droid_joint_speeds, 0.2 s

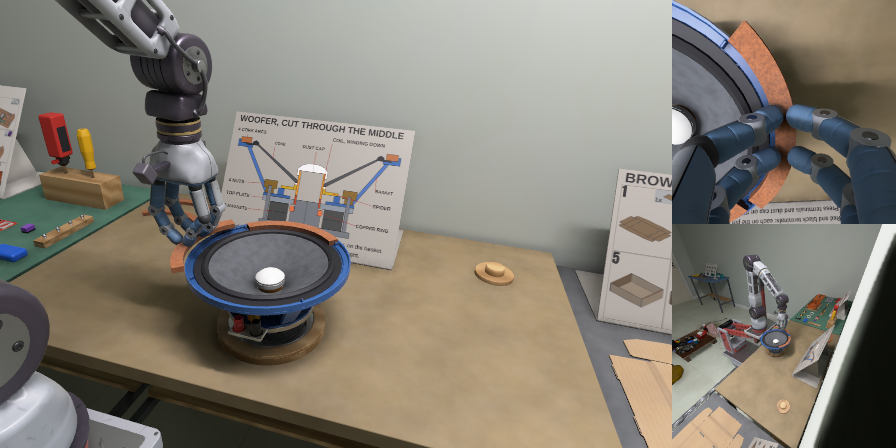R joints 9 -3 135 1 49 -98, 625 -48 167, -1 1 -100, 2 100 1, 2, tips 18 -8 146, 18 10 146, -18 10 146, -18 -11 146. Torso joints 330. Base. Camera 108 -412 488, 87 21 -45, 26 -96 5

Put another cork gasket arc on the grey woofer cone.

[0.10, 0.11, -0.10, 0.03, 0.04, -0.12, 1.00, 0.000, 0.000, 0.000, 0.000, 0.000, 0.000, 0.000, 0.000, 0.000, 0.000, 0.000, 0.000, 0.000, 0.000, 0.000, 0.00]
